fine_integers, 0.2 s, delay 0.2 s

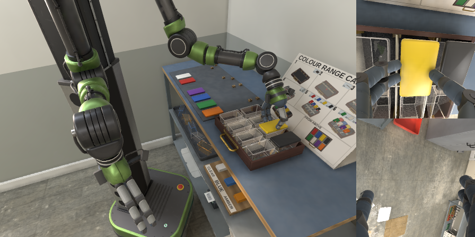R 295 -427 173, 46 -31 -83, 69 -47 56, 126, tips 0 -75 146, 12 74 147, -12 74 147. L 614 103 92, 9 -10 -99, 60 -79 13, 42, tips 0 29 145, 12 -29 146, -12 -29 146. Base. Camera 513 -628 643, -31 73 -60, 94 33 -9
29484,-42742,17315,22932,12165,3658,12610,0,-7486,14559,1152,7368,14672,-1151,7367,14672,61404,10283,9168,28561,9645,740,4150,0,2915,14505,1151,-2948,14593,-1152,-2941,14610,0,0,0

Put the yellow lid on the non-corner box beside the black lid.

29407,-42664,17367,22925,12161,3659,12610,0,-7483,14560,1152,7360,14675,-1151,7360,14675,61335,10382,8075,28531,9631,768,2692,0,1886,14240,1152,-2213,14462,-1151,-2117,14466,-15,1,-1
